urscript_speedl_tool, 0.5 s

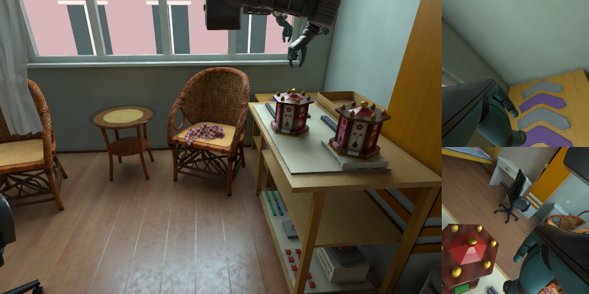R 385 274 1428, 0 100 0, -94 0 -34, 22, tips 15 21 125, 15 72 125, 7 44 74, -10 40 66. L 470 227 2074, 0 100 0, -83 0 -56, 14, tips 15 -26 124, 15 -68 126, 6 -44 74, -10 -40 66. Base. Camera 1375, 0 47 88, 100 0 0

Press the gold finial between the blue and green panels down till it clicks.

speedl(in_tool([-0.004, -0.006, -0.017, 0.00, 0.00, 0.00]), a=5) # right
rq_move(198) # right
set_thumb([0.000, 0.000, 0.000]) # right
set_index([0.000, 0.000, 0.000]) # right
set_middle([0.000, 0.000, 0.000]) # right
set_ring([0.000, 0.000, 0.000]) # right
speedl(in_tool([0.000, 0.000, 0.000, 0.00, 0.00, 0.00]), a=5) # left
rq_move(218) # left
set_thumb([0.000, 0.000, 0.000]) # left
set_index([0.000, 0.000, 0.000]) # left
set_middle([0.000, 0.000, 0.000]) # left
set_ring([0.000, 0.000, 0.000]) # left
set_base([0.000, 0.000, 0.000])
